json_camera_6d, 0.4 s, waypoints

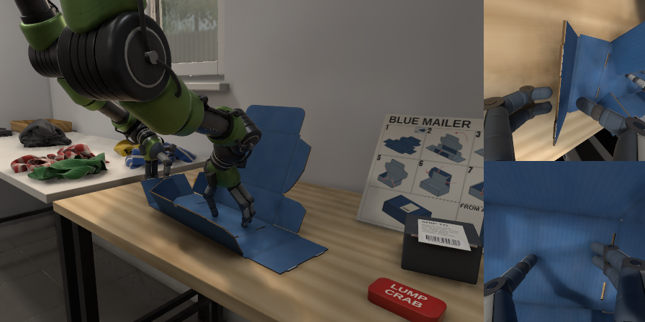R -29 135 848, 15 92 37, 81 10 -58, 82, tips 0 -50 145, 12 47 147, -12 49 146. L -239 72 1040, 31 94 -16, 60 -32 -74, 31, tips 0 24 129, 12 -24 131, -12 -24 131. Base. Camera 330, 1 -98 -21
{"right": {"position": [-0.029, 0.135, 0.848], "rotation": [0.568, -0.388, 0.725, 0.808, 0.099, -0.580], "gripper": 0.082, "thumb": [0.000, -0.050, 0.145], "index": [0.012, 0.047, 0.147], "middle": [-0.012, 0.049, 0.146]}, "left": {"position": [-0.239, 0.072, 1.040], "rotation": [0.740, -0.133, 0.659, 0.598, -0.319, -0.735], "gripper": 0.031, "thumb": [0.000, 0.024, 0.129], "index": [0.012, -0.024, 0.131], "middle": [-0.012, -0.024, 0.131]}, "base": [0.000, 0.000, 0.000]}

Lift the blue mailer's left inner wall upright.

{"right": {"position": [-0.030, 0.147, 0.849], "rotation": [0.567, -0.387, 0.727, 0.809, 0.098, -0.579], "gripper": 0.066, "thumb": [0.000, -0.044, 0.147], "index": [0.012, 0.048, 0.146], "middle": [-0.012, 0.032, 0.147]}, "left": {"position": [-0.238, 0.074, 1.040], "rotation": [0.739, -0.132, 0.660, 0.599, -0.318, -0.735], "gripper": 0.016, "thumb": [0.000, 0.016, 0.129], "index": [0.012, -0.016, 0.131], "middle": [-0.012, -0.016, 0.131]}, "base": [0.000, 0.000, 0.000]}
